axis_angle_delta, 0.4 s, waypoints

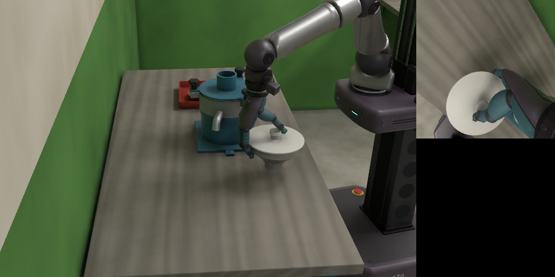R 531 299 110, -59 0 -81, 81 0 -59, 88, tips 16 2 125, 21 109 120, 4 102 125, -12 102 122, -29 105 101. Base. Camera 996 1455 784, -22 -85 -48, -97 25 0

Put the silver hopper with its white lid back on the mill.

position: 0.1 0.1 9.3; rotation: 1.00 -0.01 0.04 0.1; gripper: 7.3; thumb: 0.0 3.3 -0.2; index: -0.1 -1.1 0.3; middle: 0.1 -2.0 0.0; ring: 0.0 -0.2 0.1; little: 0.0 0.0 0.0
base: 0.0 0.0 0.0
